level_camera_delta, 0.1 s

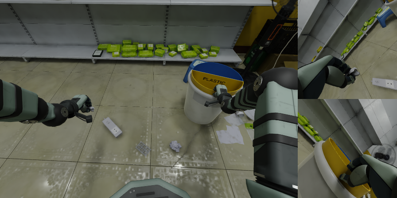R 392 549 544, 12 82 56, 17 -57 80, 0, tips 13 29 104, 18 43 106, 4 41 102, -10 41 101. L -276 466 361, -1 97 25, 3 25 -97, 8, tips 13 -29 104, 17 -50 105, 3 -48 106, -11 -45 103. Base. Head -6 48. Camera 946, 0 75 67, 100 0 0

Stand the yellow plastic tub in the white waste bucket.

R500503500502500499499t504534481i499485493m500493496r501495497 L500500500500500500499t500499500i500500500m500501499r500500500 E499500
